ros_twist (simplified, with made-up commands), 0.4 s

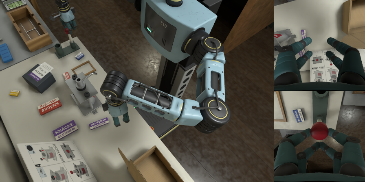R 365 -471 1001, 0 0 -100, 6 -100 0, 30, tips 19 -22 130, 19 24 131, -19 6 130, -19 -4 131. L 468 199 1121, 0 0 -100, 19 98 0, 33, tips 18 24 131, 19 -25 131, -19 -25 131, -19 25 131. Base. Camera 611 480 1839, -32 -39 -86, -81 59 3

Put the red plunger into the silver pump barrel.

right_twist: {linear: {x: 0.001, y: -0.001, z: 0.024}, angular: {x: 0.00, y: 0.00, z: 0.00}}
right_gripper: {position: 0.015}
right_thumb: {thumb_x: 0.000, thumb_y: 0.005, thumb_z: -0.003}
right_index: {index_x: 0.000, index_y: -0.009, index_z: -0.009}
right_middle: {middle_x: 0.000, middle_y: -0.006, middle_z: -0.009}
right_ring: {ring_x: 0.000, ring_y: 0.007, ring_z: -0.009}
left_twist: {linear: {x: 0.000, y: 0.000, z: 0.000}, angular: {x: 0.00, y: 0.00, z: 0.00}}
left_gripper: {position: 0.033}
left_thumb: {thumb_x: 0.000, thumb_y: 0.000, thumb_z: 0.000}
left_index: {index_x: 0.000, index_y: 0.000, index_z: 0.000}
left_middle: {middle_x: 0.000, middle_y: 0.000, middle_z: 0.000}
left_ring: {ring_x: 0.000, ring_y: 0.000, ring_z: 0.000}
cmd_vel: {linear: {x: 0.000, y: 0.000}, angular: {z: 0.000}}
